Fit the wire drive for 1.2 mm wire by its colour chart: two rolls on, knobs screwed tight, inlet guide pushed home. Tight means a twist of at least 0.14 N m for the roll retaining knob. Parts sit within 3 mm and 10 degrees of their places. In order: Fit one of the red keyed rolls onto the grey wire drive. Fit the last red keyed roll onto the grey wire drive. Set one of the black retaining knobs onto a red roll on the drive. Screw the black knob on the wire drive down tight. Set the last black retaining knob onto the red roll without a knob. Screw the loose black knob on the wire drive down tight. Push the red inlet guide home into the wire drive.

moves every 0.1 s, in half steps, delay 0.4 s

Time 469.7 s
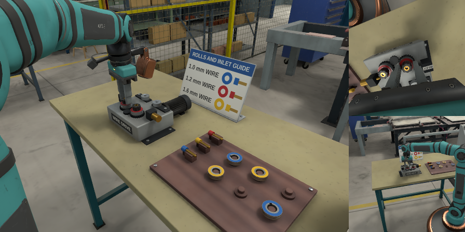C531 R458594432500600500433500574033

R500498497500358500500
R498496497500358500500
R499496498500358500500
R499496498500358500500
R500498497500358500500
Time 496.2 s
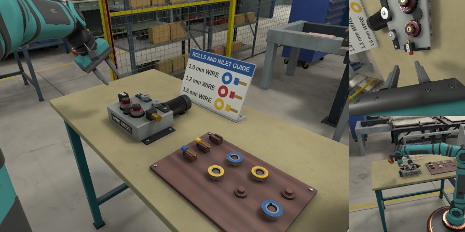C531 R444578449535588531434547442040

hold
hold
hold
R500498497
hold
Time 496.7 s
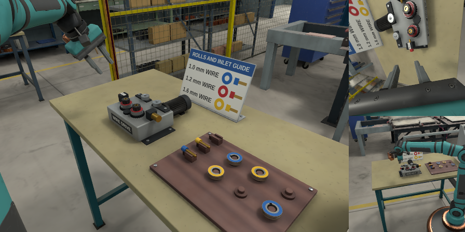C531 R442569445535588531434547442040

hold
hold
hold
hold
hold
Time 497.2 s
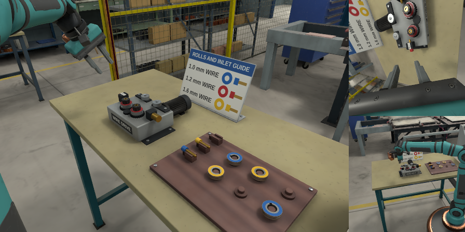C531 R442569445535588531434547442040

hold
hold
hold
hold
hold
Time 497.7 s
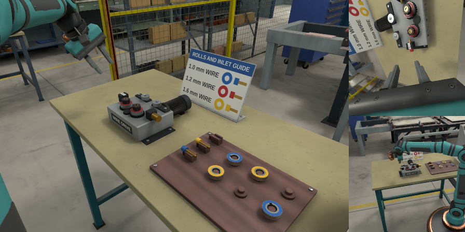C531 R442569445535588531434547442040

done
